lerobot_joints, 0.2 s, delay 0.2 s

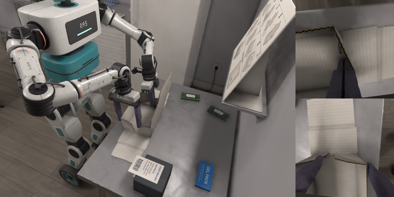R joints 78 37 -90 109 70 -85 -10, 455 -136 67, 16 -2 -99, -98 12 -16, 97. L joints 59 22 -73 95 52 -93 71, 484 74 19, 18 1 -98, -8 100 0, 2. Torso joints 393. Base. Camera 770 -697 741, -29 71 -64, 91 42 5
{"right_j1.pos": 78.4, "right_j2.pos": 36.8, "right_j3.pos": -90.1, "right_j4.pos": 108.8, "right_j5.pos": 69.8, "right_j6.pos": -84.6, "right_j7.pos": -10.2, "right_grip.pos": 76, "left_j1.pos": 58.8, "left_j2.pos": 22.0, "left_j3.pos": -72.7, "left_j4.pos": 95.0, "left_j5.pos": 51.9, "left_j6.pos": -92.9, "left_j7.pos": 70.8, "left_grip.pos": 2, "t1.pos": 392.9, "forward.pos": 0.0, "left.pos": 0.0, "turn_left.pos": 0.0}

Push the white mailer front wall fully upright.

{"right_j1.pos": 79.6, "right_j2.pos": 37.8, "right_j3.pos": -89.1, "right_j4.pos": 107.6, "right_j5.pos": 72.4, "right_j6.pos": -84.7, "right_j7.pos": -17.7, "right_grip.pos": 100, "left_j1.pos": 58.8, "left_j2.pos": 21.9, "left_j3.pos": -72.7, "left_j4.pos": 94.8, "left_j5.pos": 52.0, "left_j6.pos": -93.0, "left_j7.pos": 70.8, "left_grip.pos": 0, "t1.pos": 392.9, "forward.pos": -0.1, "left.pos": 0.0, "turn_left.pos": 0.0}
